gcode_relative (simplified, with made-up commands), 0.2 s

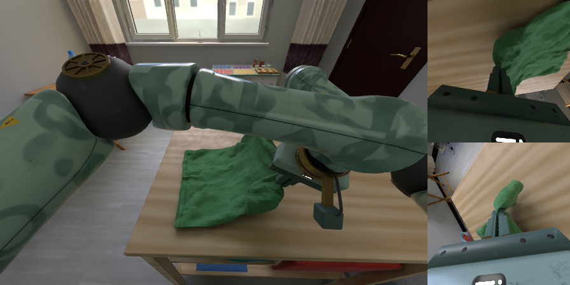R 701 -163 137, 44 30 -85, -32 -83 -46, 3. L 445 -166 137, 36 2 -93, 40 90 17, 4. Base. Head 0 39. Camera 238 0 423, 78 0 -63, 0 -100 0

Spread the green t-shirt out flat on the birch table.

T1 G91 G1 X-0.3 Y-5.9 Z-2.2 A-0.3 B0.1 C0.1 S0.0
T2 G91 G1 X0.3 Y-5.6 Z-3.0 A-0.6 B0.1 C0.8 S0.0
